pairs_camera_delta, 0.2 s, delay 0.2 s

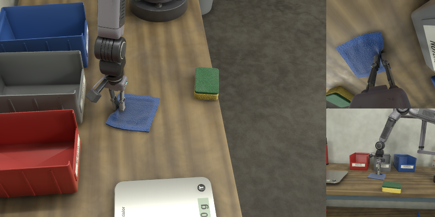R -118 -9 1049, 0 63 77, -96 -20 17, 5. Camera 827, 0 -63 -78

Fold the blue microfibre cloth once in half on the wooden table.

position x=+7 y=-7 z=-9 rotation rx=+0.1 ry=-0.1 rz=+0.0 grip=+1
